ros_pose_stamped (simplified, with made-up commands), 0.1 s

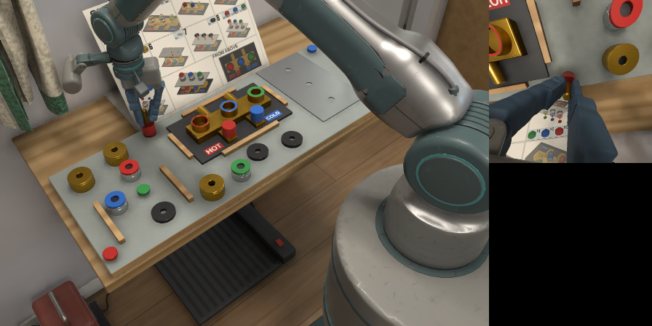R 658 210 68, 0 -1 -100, 43 90 -1, 10. Camera -152 469 773, 57 -38 -73, -58 -81 -4
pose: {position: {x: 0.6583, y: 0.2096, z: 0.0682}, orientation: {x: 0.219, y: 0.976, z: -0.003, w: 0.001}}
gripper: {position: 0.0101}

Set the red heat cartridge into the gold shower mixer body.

pose: {position: {x: 0.6471, y: 0.1986, z: 0.0903}, orientation: {x: 0.191, y: 0.982, z: 0.000, w: -0.001}}
gripper: {position: 0.0000}
